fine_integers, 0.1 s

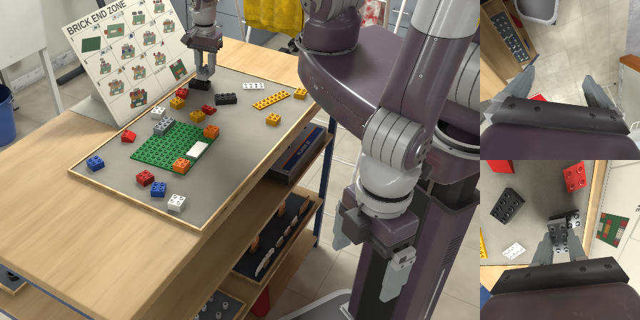R 111 -675 65, 0 -1 -100, 63 -77 1, 30. L 316 265 259, 0 0 -100, 0 100 0, 94. Base. Camera 713 592 832, -39 -68 -62, -87 49 1
11054,-67473,6547,29534,10522,-18,3040,31644,26496,25905,2,-31408,-21,9400,0,0,0

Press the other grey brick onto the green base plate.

15697,-64089,6793,29636,10468,111,2108,31625,26476,25927,-1,-31410,4,9400,-1,0,-1
